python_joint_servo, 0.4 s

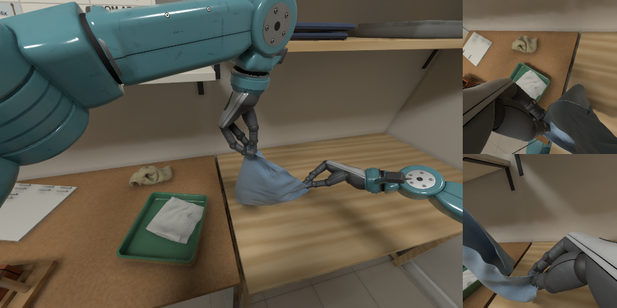R joints -34 72 35 119 119 -34 11, 435 -311 191, 6 81 -59, 100 -3 6, 0, tips 15 46 124, 22 52 126, 3 46 124. L joints 127 -13 -89 61 108 -103 132, 451 -123 343, -24 -41 -88, -47 -74 47, 0, tips 14 -44 124, 22 -51 126, 4 -45 124. Torso joints 246. Base. Head -12 38. Camera 178 -18 552, 77 -16 -62, -21 -98 0
right.servo_j([-0.586, 1.252, 0.602, 2.076, 2.074, -0.594, 0.199])
right.gripper.move(0.000)
right.move_thumb(0.015, 0.046, 0.124)
right.move_index(0.022, 0.052, 0.126)
right.move_middle(0.003, 0.046, 0.124)
left.servo_j([2.215, -0.222, -1.553, 1.062, 1.886, -1.803, 2.309])
left.gripper.move(0.000)
left.move_thumb(0.014, -0.044, 0.124)
left.move_index(0.022, -0.051, 0.126)
left.move_middle(0.004, -0.045, 0.124)
torso.move(0.246)
base.move(0.000, 0.000, 0.000)
head.move(-0.209, 0.664)

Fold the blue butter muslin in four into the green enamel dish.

right.servo_j([-0.562, 1.250, 0.786, 1.986, 2.096, -0.904, 0.109])
right.move_thumb(0.019, 0.074, 0.109)
right.move_index(0.018, 0.029, 0.115)
right.move_middle(0.005, 0.039, 0.120)
left.servo_j([2.234, -0.183, -1.579, 1.154, 2.011, -1.712, 2.561])
left.move_thumb(0.019, -0.072, 0.110)
left.move_index(0.019, -0.029, 0.115)
left.move_middle(0.005, -0.038, 0.120)
torso.move(0.245)
head.move(-0.212, 0.664)
